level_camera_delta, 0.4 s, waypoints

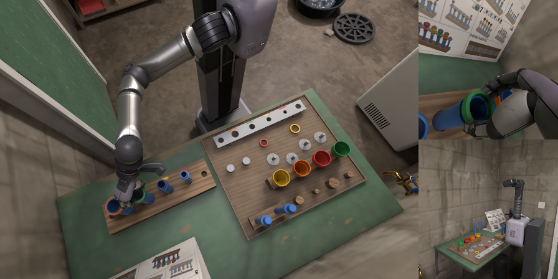R -251 692 81, 3 100 -1, -48 0 -88, 43, tips 13 9 105, 20 64 106, 5 64 105, -8 36 47. Base. Camera 869, -3 93 36, 100 3 0

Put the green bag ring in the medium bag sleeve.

R500511501500500500486t501519497i499490498m500491498r500499501 B500500500
